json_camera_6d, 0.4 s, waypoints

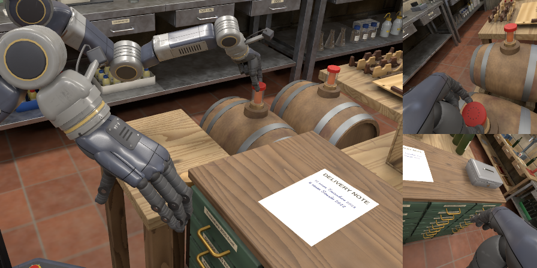R -81 95 574, -4 84 54, 98 14 -16, 96, tips 15 -12 123, 21 106 124, 4 106 125, -13 107 122, -28 104 102. L 179 -160 1314, 31 85 42, -28 50 -82, 26, tips 15 -17 125, 15 -71 125, 6 -45 63, -10 -43 56, -22 -42 51. Base. Camera 714, 3 -84 -54
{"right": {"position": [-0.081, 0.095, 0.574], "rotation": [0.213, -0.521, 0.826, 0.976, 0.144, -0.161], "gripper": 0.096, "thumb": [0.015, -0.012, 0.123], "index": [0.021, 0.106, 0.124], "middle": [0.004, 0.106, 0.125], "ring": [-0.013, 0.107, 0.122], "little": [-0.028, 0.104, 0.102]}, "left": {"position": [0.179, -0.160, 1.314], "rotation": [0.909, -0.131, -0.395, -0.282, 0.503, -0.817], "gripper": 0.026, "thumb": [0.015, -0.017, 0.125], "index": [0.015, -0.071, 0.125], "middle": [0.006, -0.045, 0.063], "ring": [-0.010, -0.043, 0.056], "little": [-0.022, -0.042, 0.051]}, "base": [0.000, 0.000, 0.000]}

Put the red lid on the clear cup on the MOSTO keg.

{"right": {"position": [-0.081, 0.096, 0.574], "rotation": [0.213, -0.522, 0.826, 0.976, 0.144, -0.161], "gripper": 0.096, "thumb": [0.015, -0.012, 0.123], "index": [0.021, 0.106, 0.124], "middle": [0.004, 0.106, 0.125], "ring": [-0.013, 0.107, 0.122], "little": [-0.028, 0.104, 0.102]}, "left": {"position": [0.180, -0.160, 1.314], "rotation": [0.909, -0.131, -0.395, -0.282, 0.504, -0.817], "gripper": 0.029, "thumb": [0.015, -0.014, 0.125], "index": [0.015, -0.074, 0.125], "middle": [0.006, -0.045, 0.063], "ring": [-0.010, -0.043, 0.056], "little": [-0.021, -0.042, 0.051]}, "base": [0.000, 0.000, 0.000]}
